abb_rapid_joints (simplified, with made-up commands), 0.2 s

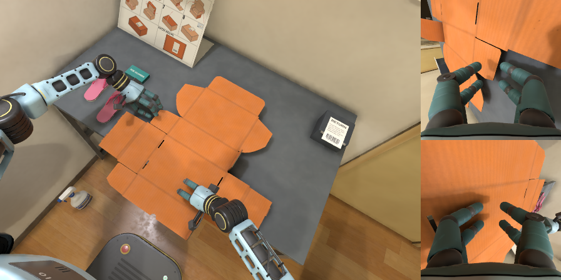R joints 73 53 -94 114 90 -38 -40, 437 -39 788, 13 66 -74, -12 75 65, 27, tips 19 -20 130, 19 23 131, -19 23 131, -19 -21 131. L joints 76 43 -87 50 135 -69 -87, 612 234 809, 13 -72 -68, -12 67 -73, 30, tips 19 23 131, 19 -23 131, -19 -23 131, -19 23 131. Torso joints 587. Base. Camera 273 -131 1564, 42 15 -90, 52 -85 11
T_ROB_R: MoveAbsJ [73.1,52.9,-94.0,114.2,90.2,-38.0,-40.5], v10, fine, tool0;
T_ROB_R: g_MoveTo 26.9;
T_ROB_R: Set_thumb [18.6,-20.1,130.0];
T_ROB_R: Set_index [18.6,22.9,131.3];
T_ROB_R: Set_middle [-18.6,22.9,131.3];
T_ROB_R: Set_ring [-18.6,-20.8,130.6];
T_ROB_L: MoveAbsJ [75.8,42.7,-87.0,49.5,134.7,-69.3,-87.2], v10, fine, tool0;
T_ROB_L: g_MoveTo 29.6;
T_ROB_L: Set_thumb [18.7,22.7,130.9];
T_ROB_L: Set_index [18.6,-23.0,131.0];
T_ROB_L: Set_middle [-18.6,-22.6,131.0];
T_ROB_L: Set_ring [-18.6,22.6,131.0];
Set_torso [587.5];
Set_base [0.0,0.0,0.0];

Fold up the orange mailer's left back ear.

T_ROB_R: MoveAbsJ [73.7,53.2,-96.7,115.5,85.4,-34.2,-38.4], v60, fine, tool0;
T_ROB_R: g_MoveTo 36.1;
T_ROB_R: Set_thumb [18.6,-29.7,133.0];
T_ROB_R: Set_index [18.6,23.3,131.3];
T_ROB_R: Set_middle [-18.6,23.3,131.3];
T_ROB_R: Set_ring [-18.6,-28.9,132.6];
T_ROB_L: MoveAbsJ [74.3,40.8,-87.4,51.3,134.0,-65.4,-85.7], v150, fine, tool0;
T_ROB_L: g_MoveTo 30.0;
T_ROB_L: Set_thumb [18.6,22.4,130.2];
T_ROB_L: Set_index [18.6,-22.6,131.1];
T_ROB_L: Set_middle [-18.6,-22.6,131.1];
T_ROB_L: Set_ring [-18.6,23.0,131.1];
Set_base [0.2,-0.1,0.0];
